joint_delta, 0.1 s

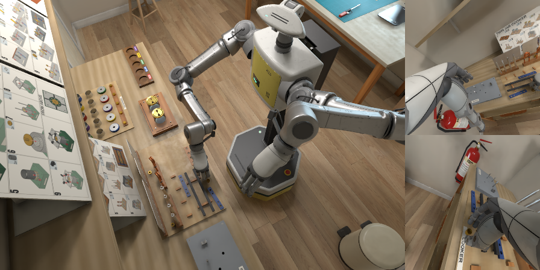R joints 65 19 -74 103 54 -57 22, 526 185 885, 0 0 -100, 25 97 0, 28, tips 15 29 134, 26 73 136, 7 73 135, -10 43 71. L joints 55 129 -26 135 106 -70 56, 425 441 1285, 0 -1 -100, -97 -26 0, 104, tips 9 10 133, 25 -112 135, 6 -113 136, -11 -113 131. Torso joints 726. Base. Camera 652 682 2061, -14 -50 -85, -91 40 -8

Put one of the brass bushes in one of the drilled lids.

R493498496494494506497501t500500500m500500500r500500500 L500500500500500500500499t500499501i500500500m501501499r500500500 B500500500
